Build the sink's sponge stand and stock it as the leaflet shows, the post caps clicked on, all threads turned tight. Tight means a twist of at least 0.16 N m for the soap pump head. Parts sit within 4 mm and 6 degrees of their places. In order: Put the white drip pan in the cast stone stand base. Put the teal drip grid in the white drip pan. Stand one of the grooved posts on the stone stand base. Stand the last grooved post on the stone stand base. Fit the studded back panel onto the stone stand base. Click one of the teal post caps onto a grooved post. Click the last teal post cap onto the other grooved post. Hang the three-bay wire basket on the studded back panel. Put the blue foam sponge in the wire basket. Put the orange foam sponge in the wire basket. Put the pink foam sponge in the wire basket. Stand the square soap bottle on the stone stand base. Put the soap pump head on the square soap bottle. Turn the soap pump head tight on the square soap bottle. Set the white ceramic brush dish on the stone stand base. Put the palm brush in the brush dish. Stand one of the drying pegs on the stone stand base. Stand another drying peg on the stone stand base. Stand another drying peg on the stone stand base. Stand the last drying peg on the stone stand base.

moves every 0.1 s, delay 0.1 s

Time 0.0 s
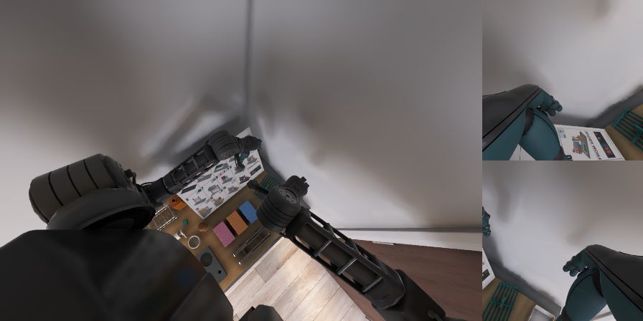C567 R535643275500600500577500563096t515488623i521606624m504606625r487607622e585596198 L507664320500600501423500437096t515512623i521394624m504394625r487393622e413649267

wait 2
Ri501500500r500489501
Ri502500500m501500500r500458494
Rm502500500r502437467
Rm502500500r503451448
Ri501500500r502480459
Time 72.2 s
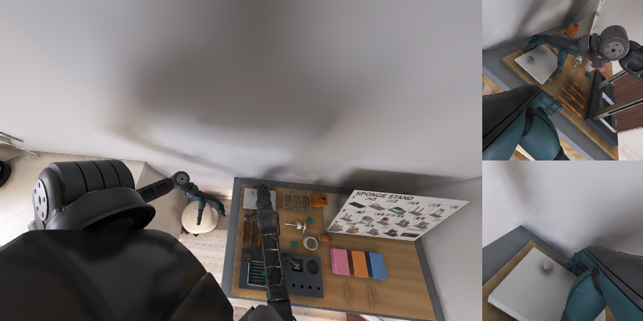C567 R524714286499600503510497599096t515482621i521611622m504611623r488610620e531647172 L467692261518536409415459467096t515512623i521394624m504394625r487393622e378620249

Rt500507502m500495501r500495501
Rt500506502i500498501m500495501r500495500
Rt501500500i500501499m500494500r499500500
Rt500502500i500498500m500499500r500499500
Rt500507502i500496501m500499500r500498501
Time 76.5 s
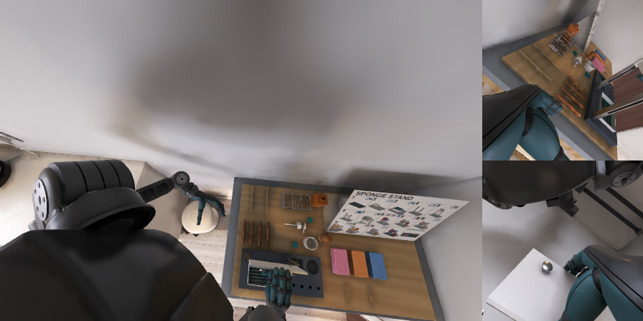C567 R528653221509498600499400498096t515488623i520605624m504604625r487604622e515621108 L467692261518535408415459467096t515512623i521394624m504394625r487393622e378620249

R501504499
R501504499
R500505499
R500506500
R500506500
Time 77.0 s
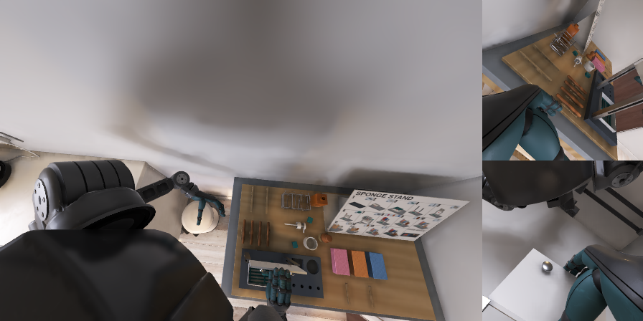C567 R529656220508498600499400498096t515488623i520605624m504604625r487604622e516622109 L467692261518535408415459467096t515512623i521394624m504394625r487393622e378620249

R500504500
hold
hold
R500501500
R500506500
R500512501
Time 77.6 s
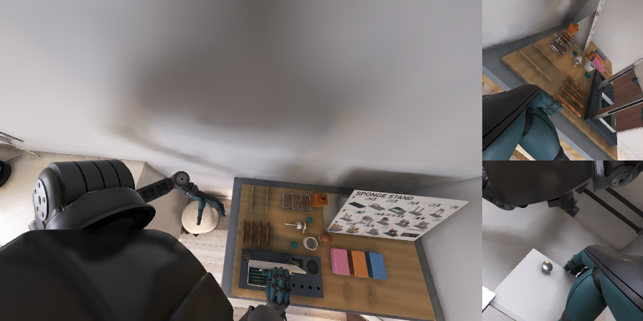C567 R529658220508498600499400498096t515488623i520605624m504604625r487604622e516623110 L467692261518535408415459467096t515512623i521394624m504394625r487393622e378620249

R500519501
R500524501i501496502m501496501r500499500
R500527501
R500528501
R500528501499500501500
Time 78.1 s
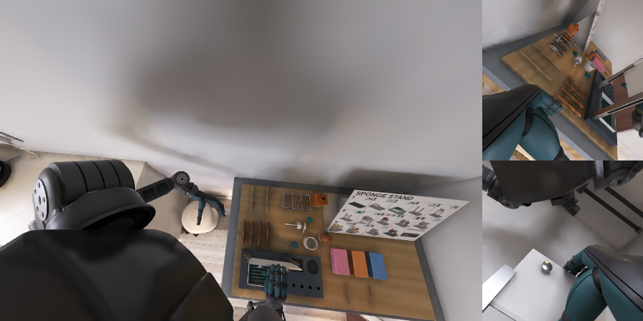C567 R529668221508498600499400498096t515488623i521606624m505605625r487605622e515629116 L467692261518535408415459467096t515512623i521394624m504394625r487393622e378620249

R500526502498500501500
R500523502
R500518501
R500513500499500500500
R500508500
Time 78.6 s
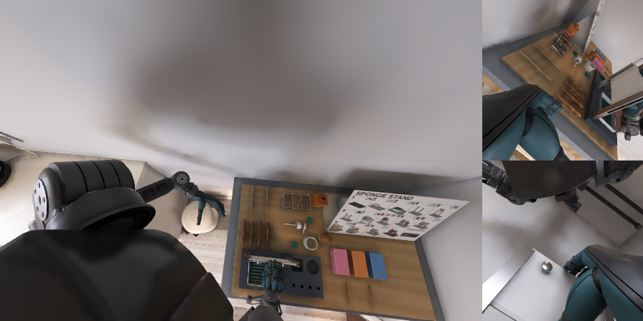C567 R528680222508499600500400499096t515488623i521606624m505604625r487605622e515635124 L467692261518536408415459467096t515512623i521394624m504394625r487393622e378620249

R500505501
hold
hold
hold
Rt500506502i500498501m500498501
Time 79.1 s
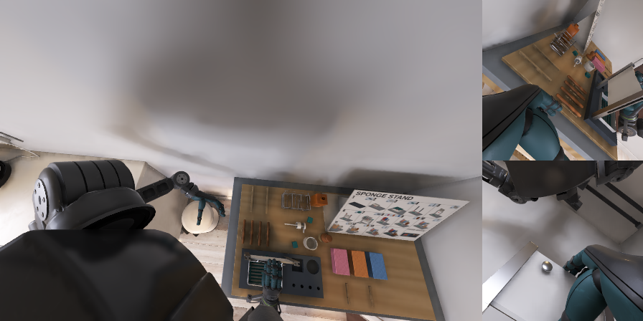C567 R528683222508500600500400500096t515488623i521606624m505604625r487605622e515636126 L467692261518535408415459467096t515512623i521394624m504394625r487393622e378620249

Rt500501500i499500500m499500500r499500500
Rt500498500i500502499m500502500r500502500
Rt500497499i500505497m500505498r500505499
Rt500493497i501514492m500510494r501510495
Rt500490494i500513493m500508496
Rt500494496i500507496
Rt500500499i500503498
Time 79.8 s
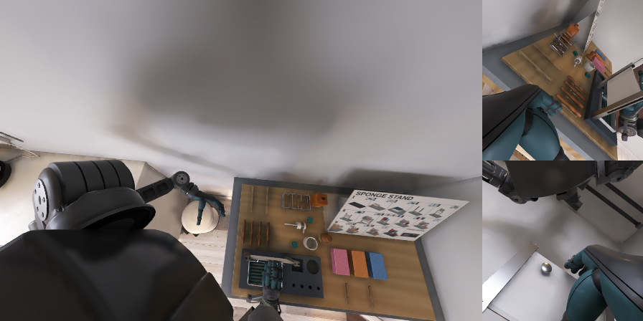C567 R528683222508500600500400500096t515478619i521614621m504613621r488614618e515636126 L467692261518535408415459467096t515512623i521394624m504394625r487393622e378620249

Rt500504501
hold
hold
hold
R499499489 L507501496502504505500
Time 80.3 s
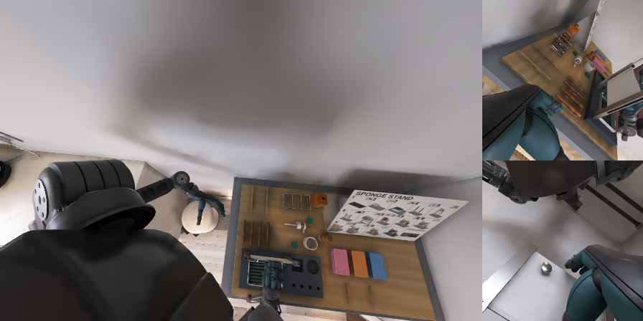C567 R528683222508500600500400500096t515480618i521613621m504615621r488615617e515636126 L467692261518535408415459467096t515512623i521394624m504394625r487393622e378620249

R499498479 L514501491504508509500
R499498470 L515501488505507509500
R497495471 L511500489505505507500
R497484480 L505500493503502505500
R499473493
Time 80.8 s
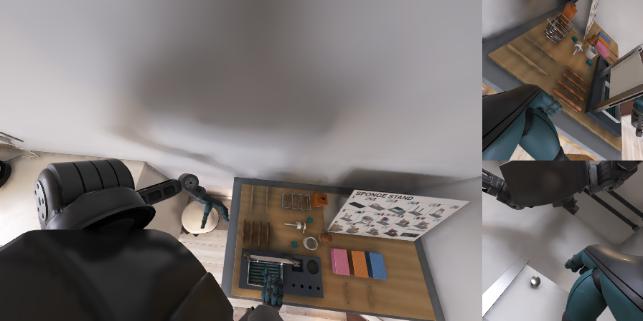C567 R527681210508500600500400500096t515480618i521613621m504615621r488615617e515632120 L472693256504543410418450472096t515512623i521394624m504394625r487393622e379622253

R500470499 L501500501501500500500
R500475500
R500485500 L500500500
hold
hold
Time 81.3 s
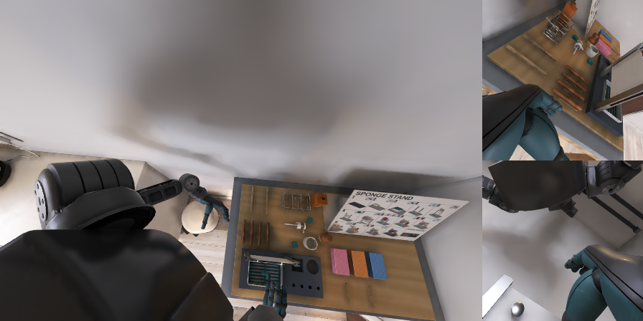C567 R527670209508500600499400500096t515480618i521613621m504615621r488615617e516624110 L472693256504544410418450472096t515512623i521394624m504394625r487393622e379622253

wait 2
Rt500501501i501502499m500499500r500498501
Rt500503503i501498501m500497501r499481503
Rt500506504i502495502m501494503r500442491
Rt500507504i502495503m502493504r502431461
Rr503454451
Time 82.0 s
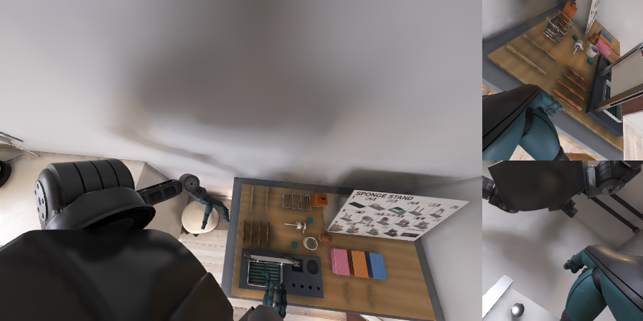C567 R527670209508500600499400500096t515482621i522609623m505612622r487587619e516624110 L472693256504544410418450472096t515512623i521394624m504394625r487393622e379622253

Rr502484463
Rr501498485
Rr500499494
hold
R500497499501497498500t500514501i500485501m500490500
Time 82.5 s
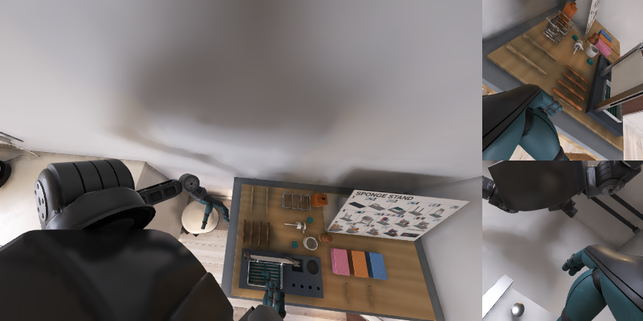C567 R527670209508500600499400500096t515488623i524606624m506607625r490540567e516624110 L472693256504544410418450471096t515512623i521394624m504394625r487393622e379622253

R501488497504490493500t500516501i500483501m500488500
R502479496507483487500t500514501i500485501m500488500
R502473496509478482500t500512500i500486500m500488500
R501471499509475480500t500514500i500487500m500488500
R502474503508474478500t500513500i500488500m500488500
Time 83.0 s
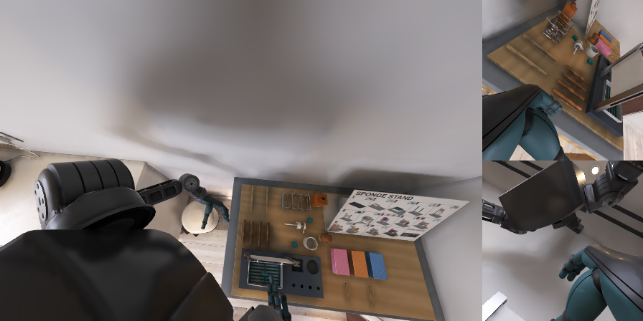C567 R527663208490493599487401492071t515504624i524588625m506593625r490540566e526622109 L472693256504544410418450471096t515512623i521394624m504394625r487393622e379622253

R503478509507475477500t500511500i500495500m500488500
R503484515506476476500t500502500i500495500m500489500
R503490520504477475500t500502500m500495500
R505499524500478473500t500499500i500499500m500499500
R507505525497480472500t500506499i500498500m500498499r500501499
